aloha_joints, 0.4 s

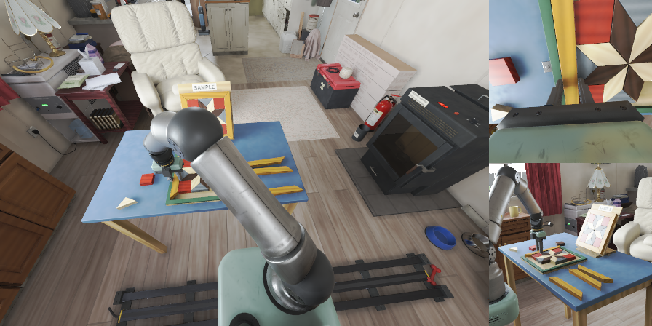R joints -44 45 -1 87 1 48 43, 465 411 41, 0 0 -100, 0 -100 0, 29. Torso joints 465. Base. Camera 8 142 690, 62 -6 -78, -10 -99 0
[-0.774, 0.790, -0.009, 1.511, 0.011, 0.838, 0.759, 0.26, 0.465, 0.000, 0.000, 0.000]

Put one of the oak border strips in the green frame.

[-0.774, 0.790, -0.009, 1.511, 0.011, 0.837, 0.759, 0.40, 0.465, 0.000, 0.000, 0.000]
